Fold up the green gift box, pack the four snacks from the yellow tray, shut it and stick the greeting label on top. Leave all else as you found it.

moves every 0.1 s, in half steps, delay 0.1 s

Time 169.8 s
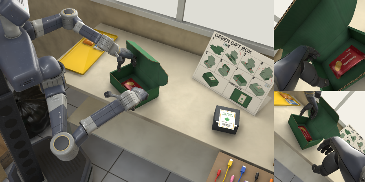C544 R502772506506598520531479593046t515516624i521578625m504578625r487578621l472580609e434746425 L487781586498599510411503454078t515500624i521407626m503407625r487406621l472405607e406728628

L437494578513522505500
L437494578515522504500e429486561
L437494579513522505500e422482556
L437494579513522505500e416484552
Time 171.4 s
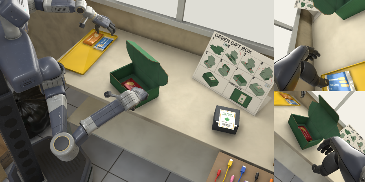C544 R502772506506598520531479593046t515516624i521578625m504578625r487578621l472580609e435746425 L455778666511594533403503525078t515500624i521407626m503407625r487406621l472405607e347729653

L501528594515518493500e509550496
L504536591517514490500e515550495
L508542584523510487500e516556491
L508552580526508484500e517560488
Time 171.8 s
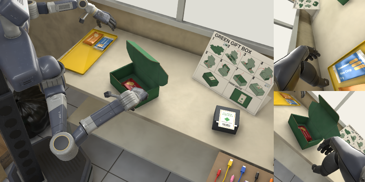C544 R502772506506598520531479593046t515516624i521578625m504578625r487578621l472580609e435746425 L456785687520589540407505537078t515500624i521407626m503407625r487406621l472405607e350740652

L506544561522504486500
L502522528
hold
hold
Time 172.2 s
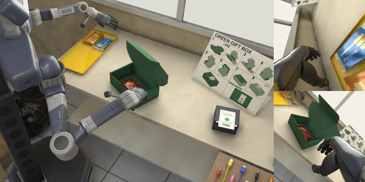C544 R502772506506598520531479593046t515516624i521578625m504578625r487578621l472580609e434746425 L458792698528582550408507540078t515500624i521407626m503407625r487406621l472405607e352746650

hold
hold
hold
L499500498
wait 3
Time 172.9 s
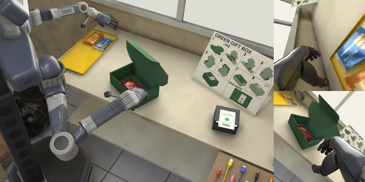C544 R502772506506598520531479593046t515516624i521578625m504578625r487578621l472580609e435746425 L458792697528582550408507540078t515500624i521407626m503407625r487406621l472405607e352746650

L497510499504500498500t500492500i500507500m501508500r500509500l500507502
L498522496507502497500t500488500i500510500m501512500r500512500l500511502
L498526496507502497500t500488500i500510500m500512500r500512500l500510501
L498526496506500495500t500489500i500510500m500512500r500512500l500513500
